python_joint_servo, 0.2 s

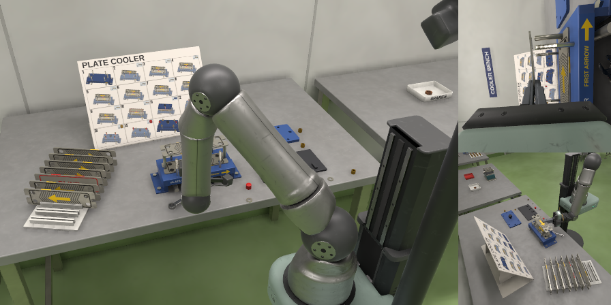R joints 41 38 -12 134 55 -79 88, 199 -489 117, -25 -97 0, 0 0 -100, 2. Torso joints 462. Camera 461 558 856, -27 -77 -57, -95 32 2
arm.servo_j([0.715, 0.669, -0.204, 2.347, 0.965, -1.387, 1.529])
arm.gripper.move(0.002)
torso.move(0.462)

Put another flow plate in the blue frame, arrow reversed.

arm.servo_j([0.717, 0.685, -0.203, 2.346, 0.963, -1.394, 1.542])
arm.gripper.move(0.000)
